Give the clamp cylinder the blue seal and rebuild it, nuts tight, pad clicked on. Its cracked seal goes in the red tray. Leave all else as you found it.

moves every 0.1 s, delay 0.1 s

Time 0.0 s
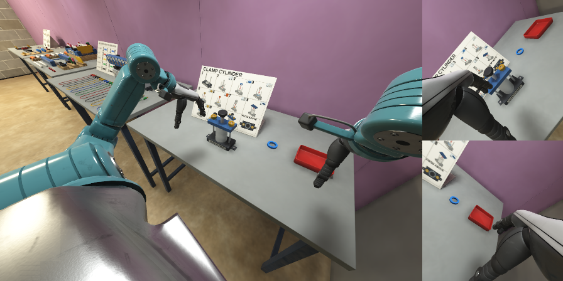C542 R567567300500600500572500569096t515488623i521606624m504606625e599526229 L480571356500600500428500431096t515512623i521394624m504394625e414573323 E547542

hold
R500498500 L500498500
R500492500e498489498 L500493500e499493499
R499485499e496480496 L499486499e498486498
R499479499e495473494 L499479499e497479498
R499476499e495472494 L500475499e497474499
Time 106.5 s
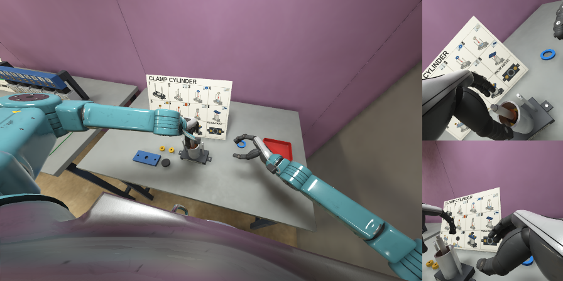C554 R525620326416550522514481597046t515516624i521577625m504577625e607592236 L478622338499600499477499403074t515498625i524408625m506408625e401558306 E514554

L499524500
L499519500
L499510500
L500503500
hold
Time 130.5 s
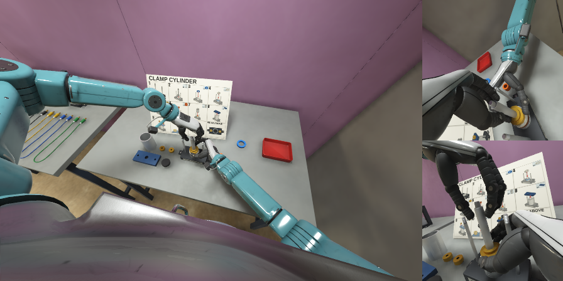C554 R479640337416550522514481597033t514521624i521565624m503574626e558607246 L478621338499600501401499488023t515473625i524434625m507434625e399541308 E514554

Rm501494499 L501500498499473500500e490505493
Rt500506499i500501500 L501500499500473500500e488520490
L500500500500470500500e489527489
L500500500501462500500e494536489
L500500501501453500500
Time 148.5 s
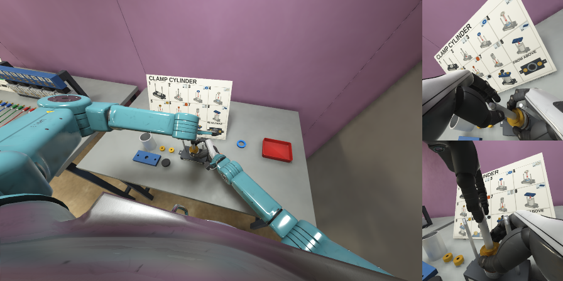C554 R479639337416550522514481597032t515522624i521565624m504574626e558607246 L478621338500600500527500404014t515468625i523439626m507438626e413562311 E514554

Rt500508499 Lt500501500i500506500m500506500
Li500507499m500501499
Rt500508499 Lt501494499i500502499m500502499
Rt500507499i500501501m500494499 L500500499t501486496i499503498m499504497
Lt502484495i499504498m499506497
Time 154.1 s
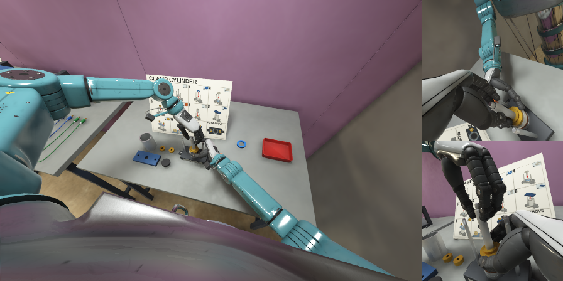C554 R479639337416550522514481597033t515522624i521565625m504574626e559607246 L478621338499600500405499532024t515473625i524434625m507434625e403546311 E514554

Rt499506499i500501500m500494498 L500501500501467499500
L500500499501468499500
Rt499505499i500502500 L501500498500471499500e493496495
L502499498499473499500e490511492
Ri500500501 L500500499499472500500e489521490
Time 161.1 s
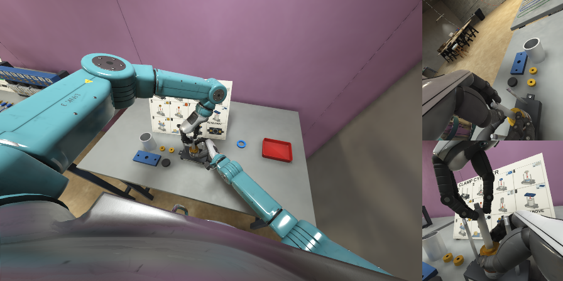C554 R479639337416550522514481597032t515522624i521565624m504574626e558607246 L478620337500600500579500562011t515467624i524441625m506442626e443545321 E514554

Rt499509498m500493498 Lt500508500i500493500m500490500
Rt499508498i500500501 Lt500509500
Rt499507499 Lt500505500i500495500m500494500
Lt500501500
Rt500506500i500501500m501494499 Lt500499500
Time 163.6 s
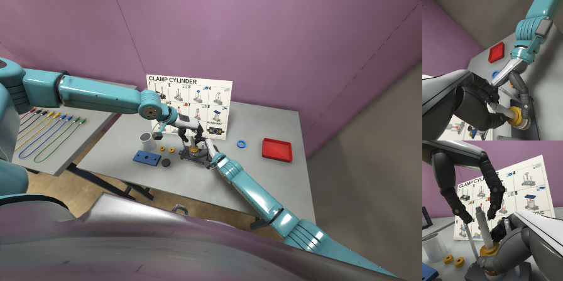C554 R479638337416550522514481597034t515521624i521567625m504574626e559607247 L478620337499600500407499464027t515474624i524432625m506432626e396540306 E514554

Rt501507499 L500498502501463500500e495534490
L500489502501471499500
Rt500505499 L499479502501481499500
L489473504501487500500
Rt500504499i500501500 L476473507500489501500
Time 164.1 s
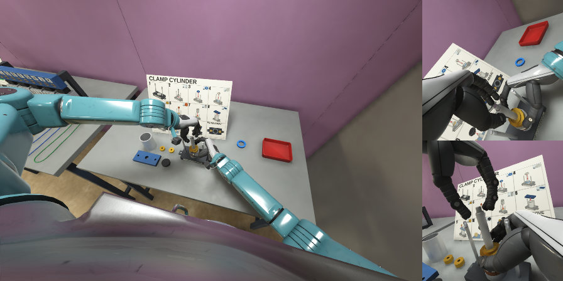C554 R479638337416550522514481597034t515521625i521566625m503574626e559607247 L478616338500600500439500421027t515474624i524432625m506432626e393551302 E514554

L465478510500490500500
Rt500506499i499500500 L459484512500490500500
Rt500508499i500498500m501494498 L456487513500489500500
Rt500510498i500496499 L456488513499489500500
L457488513500489500500
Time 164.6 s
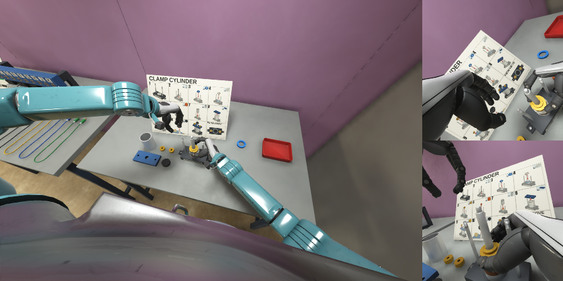C554 R479638337416550522514481597034t515521624i521566625m504574626e559607247 L460605343500600500456500410027t515474624i524432625m506432626e382545292 E514554

Rt500508499i500499500 L458489512500489501500
Rt500507499i500501500 L466491509500489501500
L476493507500490500500
Rt500506499i500501500 L488497504500493500500
L496499502
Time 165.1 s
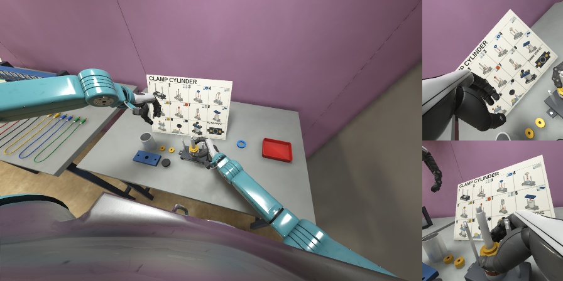C554 R479638337416550522514481597032t515522624i521565624m504574626e559607247 L441600348500600500474500403027t515474624i524432625m506432626e375541282 E514554

L500500500
Rt500507499
hold
R500494500
R500484500
R500473500
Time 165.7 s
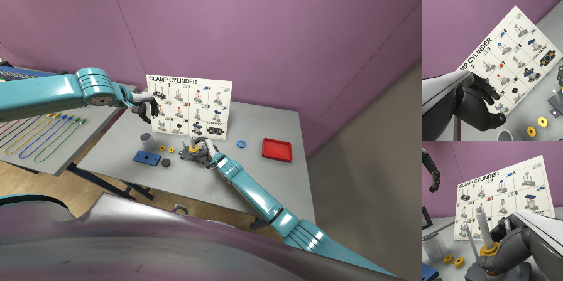C554 R479637337416550522514481597033t515522624i521565624m504574626e560607246 L440599348500600500476500403027t515474624i524432625m506432626e375541282 E514554

R500464500
R500460500
R500459500
R502459498
R506460495e511498505
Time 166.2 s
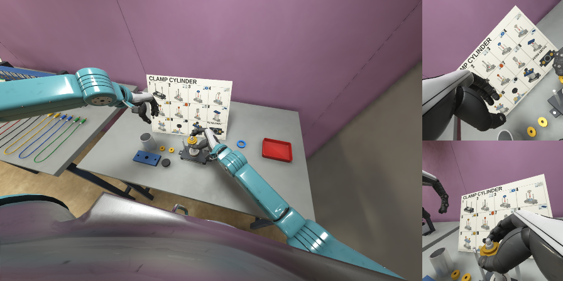C554 R479619337416550522515481597033t515522624i521565624m504574626e562607247 L440599348500600500476500403027t515474624i524432625m506432626e375541282 E514554

R511469492
R515484489
R513495490
R507499494
hold
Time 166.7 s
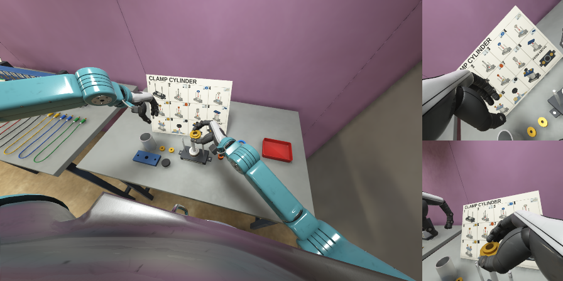C554 R485606333416550522515481597033t515522624i521565624m504574626e568606246 L440599348500600500476500403027t515474624i524432625m506432626e375541282 E514554

hold
hold
R510500492
R522500482
R533501474
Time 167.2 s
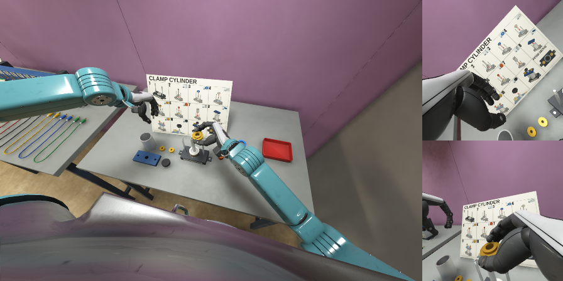C555 R488606330416550522514481597033t515522624i521565624m504574626e571607244 L440599348500600500476500403027t515474624i524432625m506432626e375541282 E514554

R539503470
R539513469
R534524473
R524538481
R514548489
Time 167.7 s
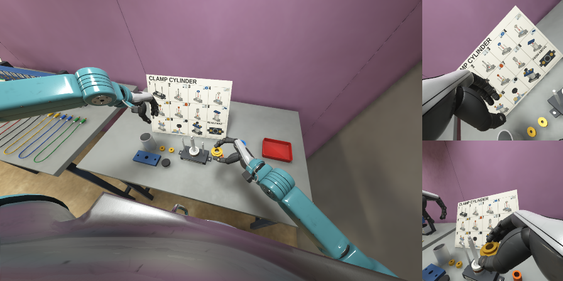C554 R506613316416550522515481597033t515522624i521565624m504574626e588606228 L440599348500600500476500403027t515474624i524432625m506432626e375541282 E514554

R505554495
R501554499
R500552500
R501548500
R500541500
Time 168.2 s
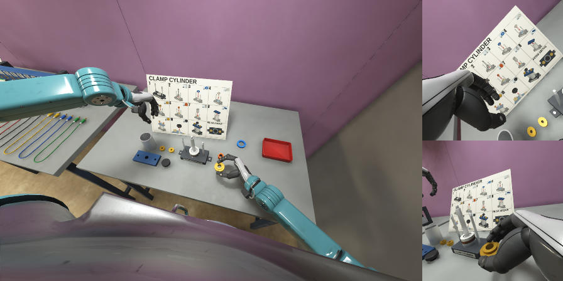C554 R509641314416550522514481597033t515522624i521565624m504574626e588606223 L440599348500600500476500403027t515474624i524432625m506432626e375541282 E514554

R500532500
R500522500
R500514500t501506499
R500507500
R500502500
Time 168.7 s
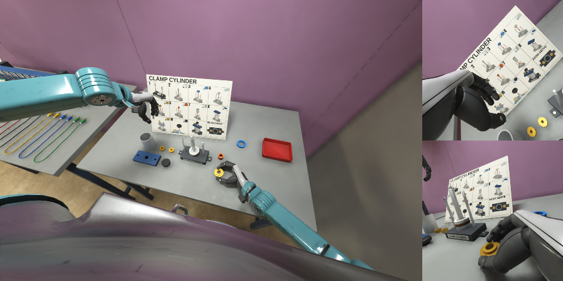C554 R509654314416550522514481597033t515522624i521565624m504574626e584608226 L440599348500600500476500403027t515474624i524432625m506432626e375541282 E514554

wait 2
Rt500504499m500497499
Rt499500500m500499500
Rt500499500i500501500m500501500
Rt500498500i500502500m500502500
Rt500498500i500503500m500502500
Rt500497500i500504500m500503500
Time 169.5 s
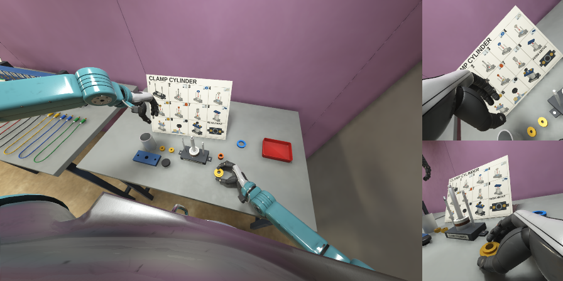C554 R509654314416550522514481597036t516520624i521567624m504576626e584608226 L440599348500600500476500403027t515474624i524432625m506432626e375541282 E514554

Rt499491500i500512501m500507500
Rt499485500i500516501m500510499
Rt498484499m500507499
Rt498487499i500507500
Rt497491499i500503500
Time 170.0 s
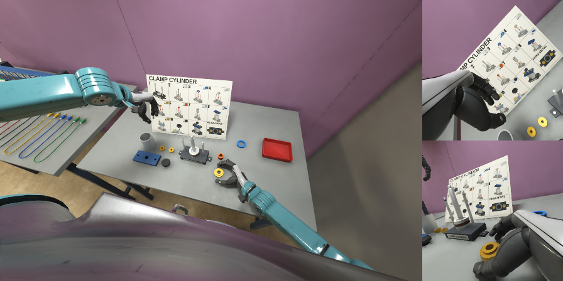C554 R509654314416550522515481597062t517507624i521583625m504586625e584608226 L440599348500600500476500403027t515474624i524432625m506432626e375541282 E514554

Rt496494499
R502495499t495496500
R505482498t495498500
R501472505t497502500
R489470519t501506500
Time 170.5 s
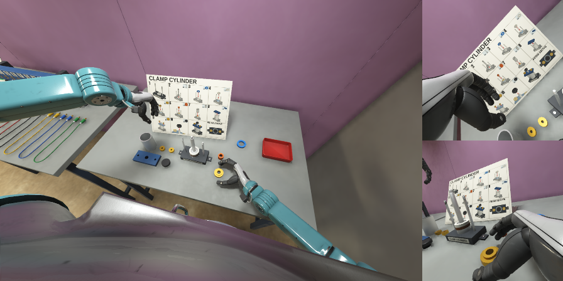C554 R510649314416550522515482597069t513501624i521585625m504586625e586607225 L440599348500600500476500403027t515474624i524432625m506432626e375541282 E514554

R476475531t502506500
R468483538
R464491538499501500500
R460497534
R460502526
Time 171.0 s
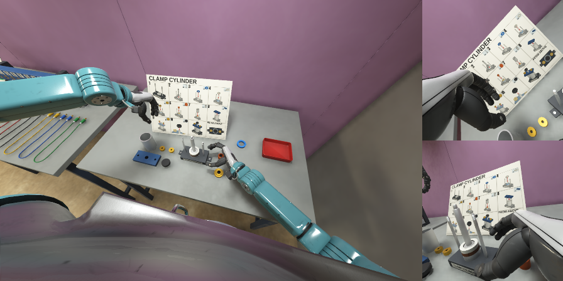C554 R495640330416550522515482597063t515507624i521585625m504586625e576608237 L440599348500600500476500403027t515474624i524432625m506432626e375541282 E514554

R464507516
R472508509
R480506505
R488503503500500500500
hold
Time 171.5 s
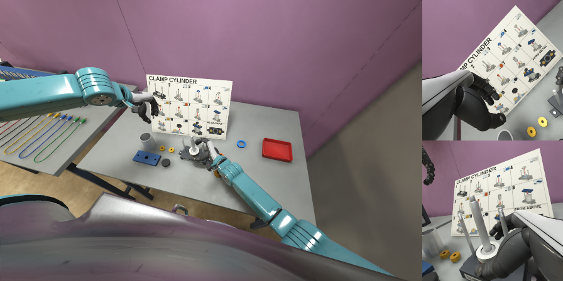C554 R480643337416550522515482597063t515507624i521585625m504586625e558607246 L440599348500600500476500403027t515474624i524432625m506432626e375541282 E514554

hold
R500500500
hold
Rt500504500i500497500m500497500
Rt500510500i500491500m500492500
Rt500513500i500488500m500488500
Rt500502500i500497500m500496500
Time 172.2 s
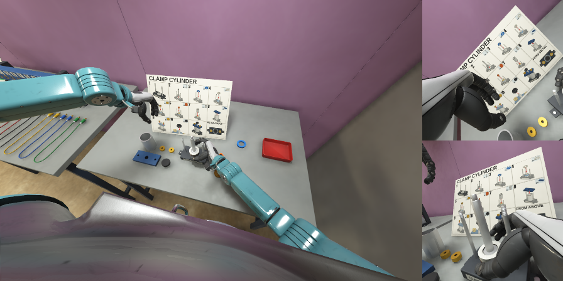C554 R479643337416550522515482597056t515511624i521582625m504583625e557607247 L440599348500600500476500403027t515474624i524432625m506432626e375541282 E514554

Rt501504500i500498500m500499500
Rt501508499i500497499m500499499
R500499500t501511499i500493499m500497499
R500494500
R501487500t500508499i500496499m501494499
